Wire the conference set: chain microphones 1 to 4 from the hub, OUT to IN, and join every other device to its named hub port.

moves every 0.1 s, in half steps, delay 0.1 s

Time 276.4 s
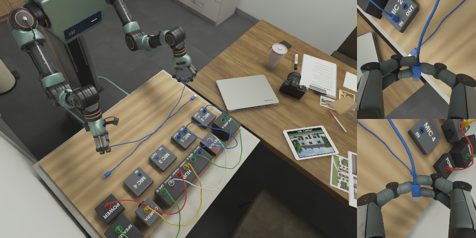C557 R446718348526584452506449414007t500485629i512507630m488512630e382719414 L528721445533589468406533497007t500514629i512493630m488488630e460713506

R579448507499538437500 L540448486449452494500
R590450508502534435500 L549448484448454495500
R603452505506528434500 L563448483446456496500
R615454504509524434500 L576448481446458496500
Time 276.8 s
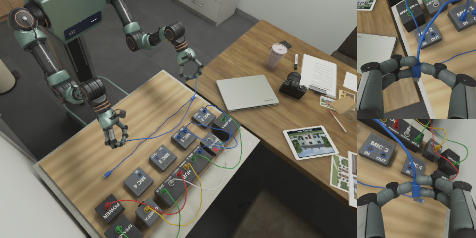C557 R464708349546568443463457418007t500485629i512507630m488512630e388719419 L537710441549573452415527455007t500514629i512493630m488488630e460716509

R628456501515520438500 L595450479448462495500
R632462500515514445500 L608454479451466496500
R628468498513508455500 L614460479458472495500
R618476499511502466500 L605468481471478495500
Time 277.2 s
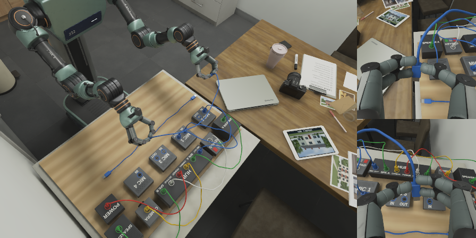C557 R490699349564551442440486421007t500485629i512507630m488512630e399714424 L558700436564553445431508428007t500514629i512493630m488488630e467712512

R594480497507500477500 L586478486481486495500
R574484498505498483500 L567482491486490496500
R540492499503498490500 L536492497
R513496500 L513494500
